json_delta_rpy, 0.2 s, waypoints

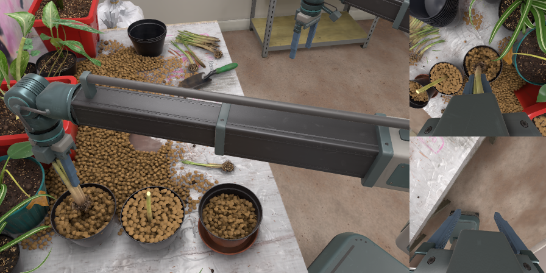R 685 -167 236, 0 0 -100, 0 -100 0, 80. L 737 664 237, -11 3 -99, 89 45 -8, 14. Camera 197 748 892, 48 -46 -74, -69 -73 0

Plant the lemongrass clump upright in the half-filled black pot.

{"right": {"position": {"x": -0.1, "y": -0.1, "z": -0.1}, "rotation": {"roll": 0.1, "pitch": -0.1, "yaw": 0.0}}, "left": {"position": {"x": -30.2, "y": -50.8, "z": 0.2}, "rotation": {"roll": 0.1, "pitch": 0.1, "yaw": -0.1}, "grip": 0.12}}
